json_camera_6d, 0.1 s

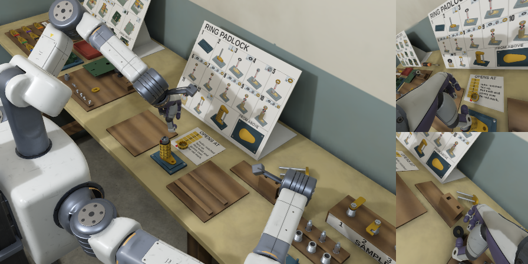R 233 199 1224, -15 71 69, 49 -55 68, 25, tips 16 19 106, 16 74 107, 7 44 75, -10 40 66, -21 39 60. L -65 -21 1344, 12 81 57, -17 58 -79, 23, tips 17 -20 106, 16 -74 108, 6 -44 74, -10 -40 66, -22 -39 59. Base. Camera 952, 1 -77 -64
{"right": {"position": [0.233, 0.199, 1.224], "rotation": [-0.861, -0.438, 0.259, 0.485, -0.555, 0.676], "gripper": 0.025, "thumb": [0.016, 0.019, 0.106], "index": [0.016, 0.074, 0.107], "middle": [0.007, 0.044, 0.075], "ring": [-0.010, 0.040, 0.066], "little": [-0.021, 0.039, 0.060]}, "left": {"position": [-0.065, -0.021, 1.344], "rotation": [0.977, 0.003, -0.211, -0.174, 0.583, -0.794], "gripper": 0.023, "thumb": [0.017, -0.020, 0.106], "index": [0.016, -0.074, 0.108], "middle": [0.006, -0.044, 0.074], "ring": [-0.010, -0.040, 0.066], "little": [-0.022, -0.039, 0.059]}, "base": [0.000, 0.000, 0.000]}

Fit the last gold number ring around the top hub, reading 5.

{"right": {"position": [0.233, 0.199, 1.224], "rotation": [-0.861, -0.438, 0.259, 0.485, -0.555, 0.676], "gripper": 0.025, "thumb": [0.016, 0.019, 0.106], "index": [0.016, 0.074, 0.107], "middle": [0.007, 0.044, 0.074], "ring": [-0.010, 0.040, 0.066], "little": [-0.021, 0.039, 0.060]}, "left": {"position": [-0.054, -0.010, 1.370], "rotation": [0.941, 0.082, -0.329, -0.310, 0.598, -0.739], "gripper": 0.023, "thumb": [0.017, -0.020, 0.106], "index": [0.016, -0.074, 0.108], "middle": [0.006, -0.044, 0.074], "ring": [-0.010, -0.040, 0.066], "little": [-0.021, -0.040, 0.060]}, "base": [0.000, 0.000, 0.000]}
